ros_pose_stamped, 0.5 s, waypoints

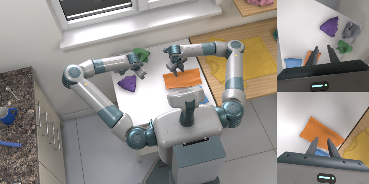R 569 -129 873, 9 -16 -98, 37 -91 18, 40. L 559 127 964, 26 -16 -95, 88 45 17, 40. Base. Camera -530 254 2536, 52 -5 -85, -22 -97 -8
right_pose: {position: {x: 0.5689, y: -0.1292, z: 0.8725}, orientation: {x: 0.977, y: 0.194, z: 0.028, w: 0.087}}
right_gripper: {position: 0.0404}
left_pose: {position: {x: 0.5593, y: 0.1270, z: 0.9643}, orientation: {x: 0.524, y: 0.838, z: 0.004, w: 0.156}}
left_gripper: {position: 0.0397}
base: {forward: 0.0000, left: 0.0000, turn_left: 0.000}

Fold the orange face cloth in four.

right_pose: {position: {x: 0.5775, y: -0.0525, z: 0.8507}, orientation: {x: 0.996, y: 0.001, z: -0.001, w: 0.087}}
left_pose: {position: {x: 0.5737, y: 0.1733, z: 0.9801}, orientation: {x: 0.456, y: 0.872, z: 0.007, w: 0.176}}
